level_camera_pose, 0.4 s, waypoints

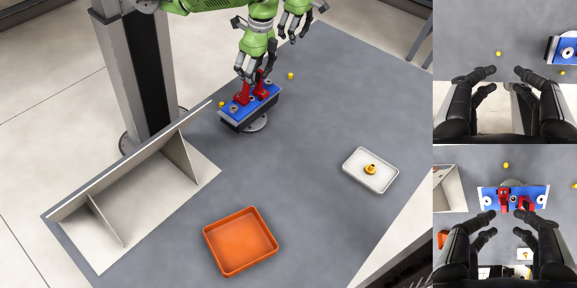R 105 609 697, 0 100 0, 70 0 71, 29, tips 18 -22 147, 18 23 147, -18 23 147, -18 -22 147. L 248 638 924, 0 100 0, -70 0 -71, 29, tips 18 23 147, 18 -23 147, -18 -23 146, -18 23 147. Base. Camera 828, 0 80 60, 100 -1 0
R526652424500600500570500571029t500500500i500500500m500500500r500500500 L562660481500600500430500429029t500500500i500500500m500500500r500500500 B500500500

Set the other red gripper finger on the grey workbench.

R526661425500600500572500570029t500499500i500501500r500499500 Li500499500
